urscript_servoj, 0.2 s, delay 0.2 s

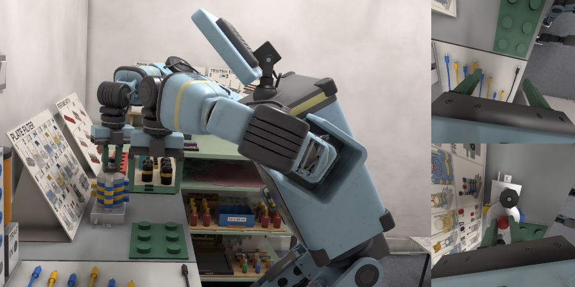R joints 149 7 -116 76 -58 77 127, 556 -18 142, 0 0 -100, -92 -39 0, 24. L joints 150 58 -100 117 -71 96 -32, 441 273 186, 0 0 -100, -100 1 0, 88. Torso joints 331. Base. Camera 467 1206 484, -16 -97 -20, -99 14 9
servoj([2.6023, 0.1240, -2.0197, 1.3328, -1.0142, 1.3484, 2.2124]) # right
rq_move(200) # right
servoj([2.6264, 1.0084, -1.7516, 2.0385, -1.2331, 1.6698, -0.5543]) # left
rq_move(50) # left
set_torso([0.331])
set_base([0.000, 0.000, 0.0000])

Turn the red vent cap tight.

servoj([2.6220, 0.1192, -2.0457, 1.3385, -0.9875, 1.3323, 2.4214]) # right
rq_move(218) # right
servoj([2.6266, 1.0084, -1.7514, 2.0401, -1.2329, 1.6697, -0.5530]) # left
set_base([0.000, 0.000, -0.0001])
